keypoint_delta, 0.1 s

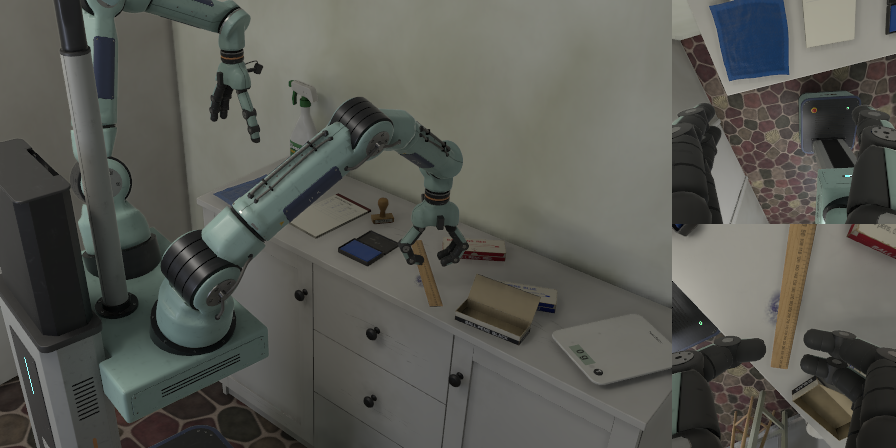R 246 1074 1628, 0 100 -1, 99 1 17, 37, tips 0 -30 159, 15 29 160, -15 29 160. L -259 849 1951, 0 100 0, 62 0 -79, 152, tips 0 92 177, 15 -91 178, -15 -91 178. Camera 1149, 1 51 86, 100 -1 0

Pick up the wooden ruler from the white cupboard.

R501510507500501505502500497t500499500i500500500m500500500 L500500500
